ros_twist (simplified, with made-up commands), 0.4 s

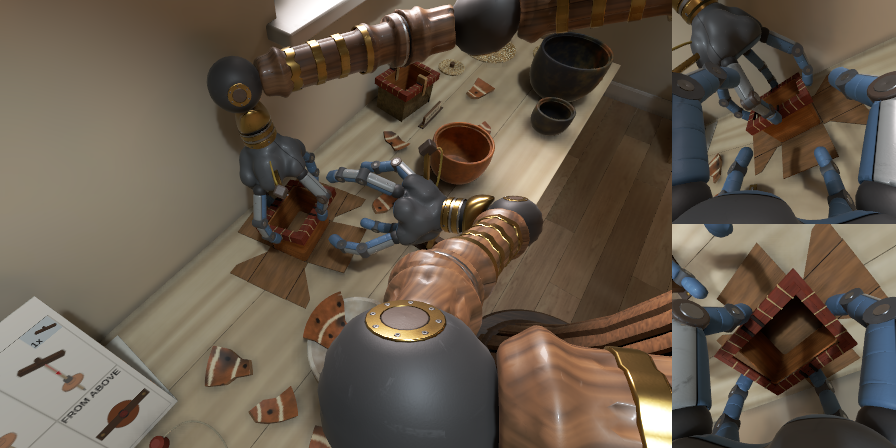R 767 -71 106, -25 5 -97, 95 -16 -25, 110, tips 0 -65 178, 78 0 178, -1 65 179, -79 0 179. L 643 -80 157, 92 -16 -35, -10 -98 18, 146, tips 0 83 179, 82 0 179, 0 -82 179, -81 0 180. Base. Camera 546 334 720, 17 -53 -83, -96 -29 -2

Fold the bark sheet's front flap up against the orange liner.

right_twist: {linear: {x: 0.000, y: 0.000, z: 0.000}, angular: {x: 0.00, y: 0.00, z: 0.00}}
right_gripper: {position: 0.095}
right_thumb: {thumb_x: 0.000, thumb_y: -0.004, thumb_z: 0.000}
right_index: {index_x: -0.001, index_y: 0.003, index_z: 0.000}
right_middle: {middle_x: 0.000, middle_y: 0.000, middle_z: 0.000}
right_ring: {ring_x: 0.000, ring_y: 0.003, ring_z: -0.001}
left_twist: {linear: {x: -0.032, y: 0.044, z: -0.121}, angular: {x: -0.56, y: 0.34, z: 0.27}}
left_gripper: {position: 0.146}
left_thumb: {thumb_x: 0.000, thumb_y: 0.000, thumb_z: 0.000}
left_index: {index_x: 0.000, index_y: 0.000, index_z: 0.000}
left_middle: {middle_x: 0.000, middle_y: 0.000, middle_z: 0.000}
left_ring: {ring_x: 0.000, ring_y: 0.000, ring_z: 0.000}
cmd_vel: {linear: {x: 0.000, y: 0.000}, angular: {z: 0.000}}
